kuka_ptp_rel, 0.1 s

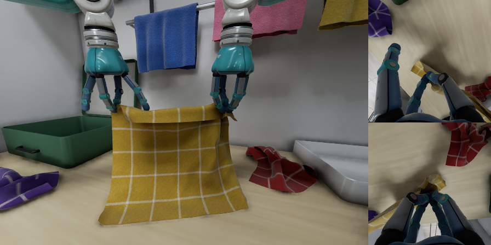R joints 108 43 -87 94 -79 79 57, 490 -89 1019, 18 0 -98, -95 -26 -17, 0, tips 0 -3 120, 5 0 123, 0 6 123, -10 0 123. L joints 98 57 -77 102 -84 85 66, 491 184 1019, 17 0 -99, 99 0 17, 0, tips 0 0 122, 76 0 122, 0 -7 123, -75 0 122. Torso joints 404. Base. Head 2 12. Camera 171 3 1050, 98 3 -21, 4 -100 0

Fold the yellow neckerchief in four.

R: PTP_REL {A1 -0.52, A2 -0.47, A3 -0.22, A4 -1.24, A5 -0.33, A6 -0.27, A7 -0.87}
L: PTP_REL {A1 -0.39, A2 -0.88, A3 -0.28, A4 -1.53, A5 -0.49, A6 -0.38, A7 -0.77}
